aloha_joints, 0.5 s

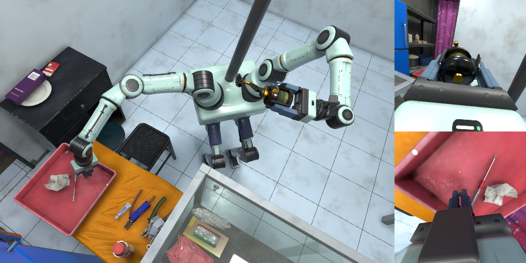R joints -83 -52 -106 59 -64 64 -62, 160 -752 45, 9 -22 -97, 37 -90 24, 9. L joints -9 6 9 95 77 96 78, 235 -28 511, -42 -88 21, -90 44 4, 76. Torso joints 153. Camera 632 -415 1158, -45 15 -88, 24 97 4
[-0.165, 0.111, 0.157, 1.661, 1.338, 1.684, 1.363, 0.81, -1.449, -0.904, -1.844, 1.035, -1.114, 1.112, -1.083, 0.10, 0.153]

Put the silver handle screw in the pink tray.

[-0.165, 0.111, 0.158, 1.663, 1.343, 1.684, 1.363, 0.39, -1.461, -0.940, -1.865, 1.043, -1.139, 1.073, -1.070, 0.00, 0.153]
